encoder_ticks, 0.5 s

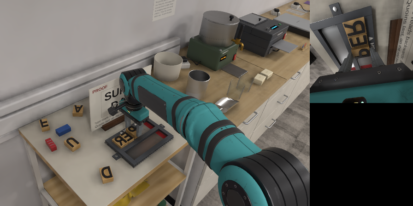R joints 17 8 101 -4 70 70, 698 -211 44, 1 -6 -100, 100 7 0, 50. Camera 149 295 759, 53 -59 -61, -68 -73 11
2244,2139,3192,2008,2843,2846,50

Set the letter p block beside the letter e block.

2241,2141,3205,2008,2828,2850,40
